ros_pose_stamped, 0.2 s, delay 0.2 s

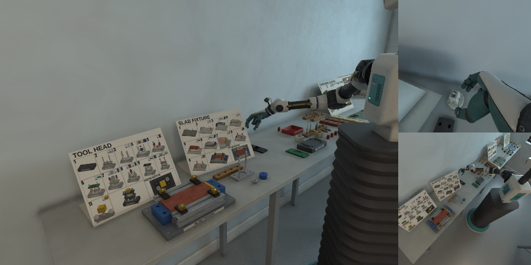R 482 -571 114, 45 43 -79, 68 -73 -1, 47, tips 15 16 125, 24 78 125, 6 78 125, -10 40 66, -22 39 59. Base. Camera 589 1013 664, 14 -93 -35, -99 -13 -4
pose: {position: {x: 0.4821, y: -0.5712, z: 0.1135}, orientation: {x: -0.879, y: -0.346, z: -0.304, w: 0.123}}
gripper: {position: 0.0475}
thumb: {thumb_x: 0.0151, thumb_y: 0.0156, thumb_z: 0.1245}
index: {index_x: 0.0240, index_y: 0.0782, index_z: 0.1253}
middle: {middle_x: 0.0060, middle_y: 0.0781, middle_z: 0.1253}
ring: {ring_x: -0.0098, ring_y: 0.0399, ring_z: 0.0660}
little: {little_x: -0.0215, little_y: 0.0394, little_z: 0.0593}
base: {forward: 0.0000, left: 0.0000, turn_left: 0.000}

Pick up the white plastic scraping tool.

pose: {position: {x: 0.4858, y: -0.5876, z: 0.0968}, orientation: {x: -0.874, y: -0.346, z: -0.315, w: 0.128}}
gripper: {position: 0.0474}
thumb: {thumb_x: 0.0152, thumb_y: 0.0154, thumb_z: 0.1245}
ring: {ring_x: -0.0099, ring_y: 0.0406, ring_z: 0.0654}
little: {little_x: -0.0211, little_y: 0.0391, little_z: 0.0593}
base: {forward: 0.0000, left: 0.0001, turn_left: 0.000}
